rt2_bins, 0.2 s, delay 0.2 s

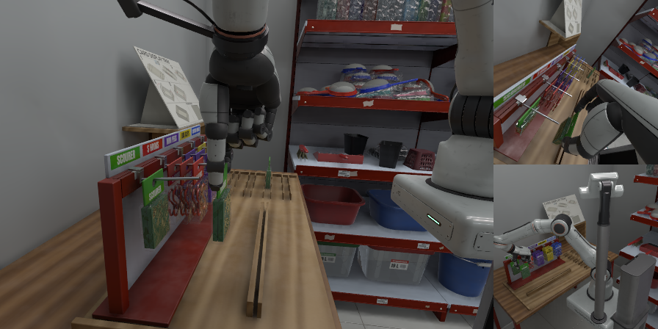R 598 224 242, 6 -2 -100, 1 -100 2, 42, tips 21 23 177, 21 109 178, 9 64 89, -14 60 80, -31 59 72. Base. Camera 518 644 356, 9 -97 -24, -99 -10 4

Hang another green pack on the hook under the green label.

0 131 129 129 128 128 128 204 128 128 128 128 128 128 128 128 128 128 128 128 128 128 128 128 128 128
